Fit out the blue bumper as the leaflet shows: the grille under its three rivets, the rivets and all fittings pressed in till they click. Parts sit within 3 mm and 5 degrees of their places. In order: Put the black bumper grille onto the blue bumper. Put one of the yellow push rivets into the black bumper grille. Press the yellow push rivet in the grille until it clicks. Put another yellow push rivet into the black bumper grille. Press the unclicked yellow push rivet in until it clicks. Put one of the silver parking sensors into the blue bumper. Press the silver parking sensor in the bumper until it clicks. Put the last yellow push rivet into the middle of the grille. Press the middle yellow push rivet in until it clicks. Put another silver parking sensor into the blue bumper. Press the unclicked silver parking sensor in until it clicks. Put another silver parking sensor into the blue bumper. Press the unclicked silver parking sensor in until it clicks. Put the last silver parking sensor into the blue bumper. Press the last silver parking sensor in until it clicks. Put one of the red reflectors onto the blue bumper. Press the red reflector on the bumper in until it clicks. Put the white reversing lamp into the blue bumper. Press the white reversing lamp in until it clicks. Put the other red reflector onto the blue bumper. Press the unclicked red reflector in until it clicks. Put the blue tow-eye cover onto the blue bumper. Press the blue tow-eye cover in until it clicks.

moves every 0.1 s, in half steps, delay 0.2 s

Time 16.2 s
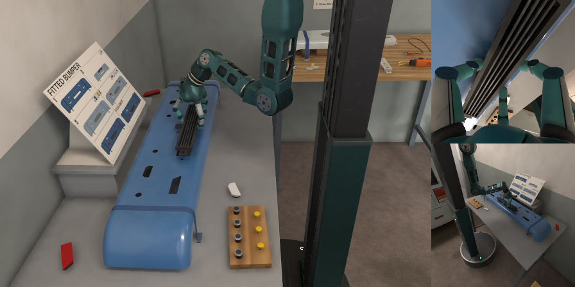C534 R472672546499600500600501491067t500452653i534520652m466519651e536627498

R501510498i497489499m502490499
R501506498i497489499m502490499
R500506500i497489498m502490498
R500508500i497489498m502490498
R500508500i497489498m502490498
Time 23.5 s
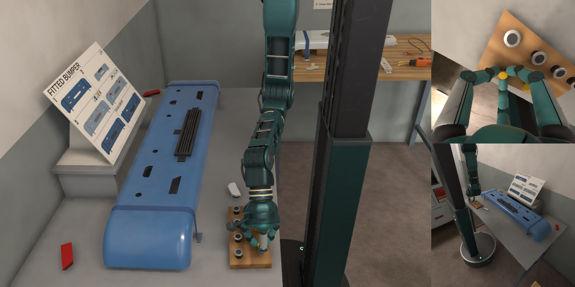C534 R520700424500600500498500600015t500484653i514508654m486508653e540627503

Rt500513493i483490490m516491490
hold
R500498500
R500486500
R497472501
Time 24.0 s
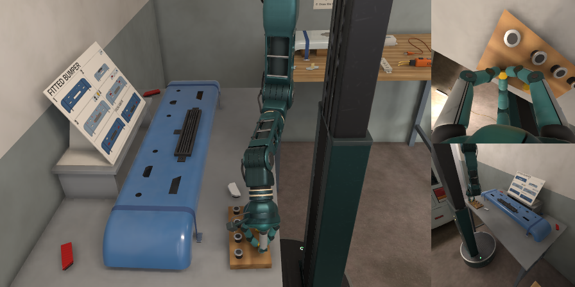C534 R520700424500600500498500600012t500485652i512507652m488507652e540627503

R483450508495500502500
R467434516488500503500
R442430529483500508500
R418436543481502514500
R405442552481504518500i484490490m513492493
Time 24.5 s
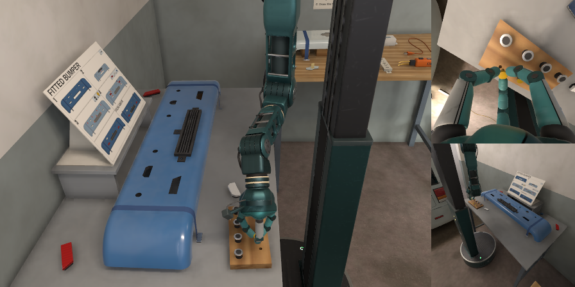C534 R517689426499600495498505600012t500485652i513507652m488507651e543627507

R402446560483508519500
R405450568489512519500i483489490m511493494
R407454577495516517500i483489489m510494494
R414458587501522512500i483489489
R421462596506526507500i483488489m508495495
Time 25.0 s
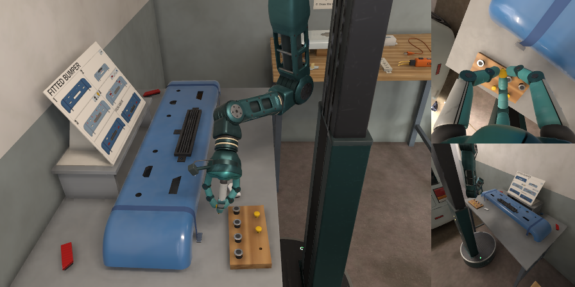C534 R492673439483596479501521598012t500484652i513508653m491505651e554625508

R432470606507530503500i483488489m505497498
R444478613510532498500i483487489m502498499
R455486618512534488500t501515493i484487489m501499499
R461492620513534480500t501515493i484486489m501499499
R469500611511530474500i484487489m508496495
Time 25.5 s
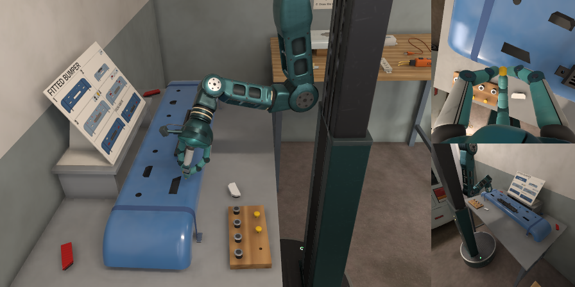C534 R471664466474596487523519595009t500483653i513508653m495503649e554626498

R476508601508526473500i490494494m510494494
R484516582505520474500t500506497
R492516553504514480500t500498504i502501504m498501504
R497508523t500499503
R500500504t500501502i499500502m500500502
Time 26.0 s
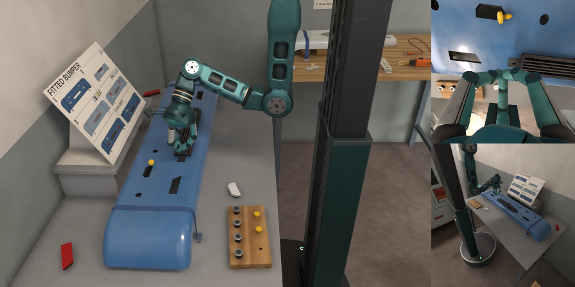C534 R464664494494600498549505587000t500492649i506504649m494503649e538627496

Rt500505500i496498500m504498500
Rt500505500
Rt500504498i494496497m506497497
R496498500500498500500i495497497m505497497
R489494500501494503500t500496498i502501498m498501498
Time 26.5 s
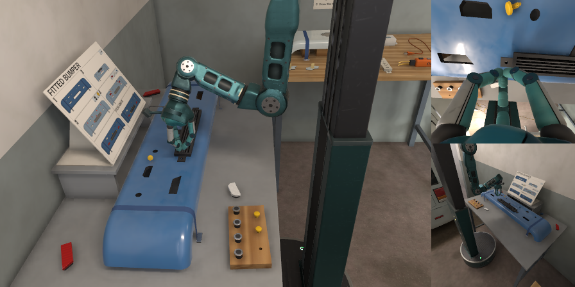C534 R464665497498600500552501586000t500492653i507504654m493504653e535627497

R472492499499490506500t500485500i513507500m487507500
R441500494500490509500t500480500i518510500m482510500
R416510492501486507500
R408516495502474501500t500492500m491505500
R418514499503462493500
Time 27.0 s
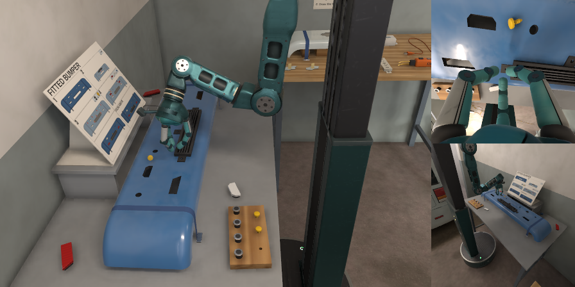C534 R459664497495600500547503588015t500483652i513508652m487508652e530627498

R446504503503450488500
R471498507501442487500
R486496507501444487500
R491498507500450489500
R491504505500464491500
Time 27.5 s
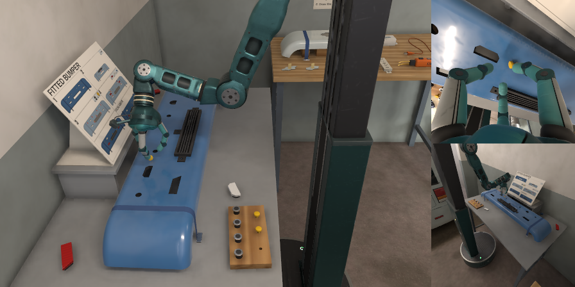C534 R439667496500600501509499600041t500471653i525514653m475515652e505621502

R495504502501484494500
R498502499499496497500
hold
hold
R505512504500496504500
